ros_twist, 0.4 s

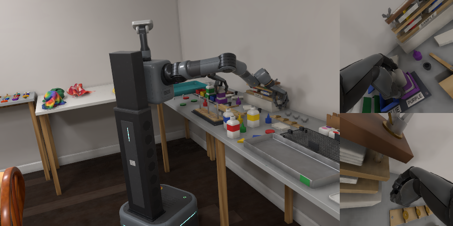R 539 -624 62, -1 0 -100, 50 -86 0, 17, tips 17 31 124, 25 64 125, 6 65 125, -13 41 57. L 622 -155 87, -1 0 -100, -86 51 1, 50, tips 16 -12 124, 26 -79 125, 6 -79 125, -14 -43 57. Base. Camera -1349 -1394 669, 71 64 -29, 64 -76 -10

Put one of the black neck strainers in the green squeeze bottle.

right_twist: {linear: {x: 0.016, y: 0.060, z: 0.269}, angular: {x: 0.00, y: -0.01, z: 0.06}}
right_gripper: {position: 0.002}
right_thumb: {thumb_x: 0.000, thumb_y: 0.007, thumb_z: -0.002}
right_index: {index_x: 0.000, index_y: 0.000, index_z: 0.000}
right_middle: {middle_x: 0.000, middle_y: -0.003, middle_z: -0.002}
right_ring: {ring_x: 0.000, ring_y: 0.003, ring_z: -0.002}
left_twist: {linear: {x: -0.004, y: 0.024, z: 0.082}, angular: {x: 0.00, y: 0.00, z: 0.00}}
left_gripper: {position: 0.065}
left_thumb: {thumb_x: 0.000, thumb_y: 0.021, thumb_z: 0.000}
left_index: {index_x: 0.003, index_y: -0.024, index_z: 0.000}
left_middle: {middle_x: 0.000, middle_y: -0.024, middle_z: 0.000}
left_ring: {ring_x: 0.000, ring_y: 0.003, ring_z: 0.012}
cmd_vel: {linear: {x: 0.000, y: 0.000}, angular: {z: 0.000}}
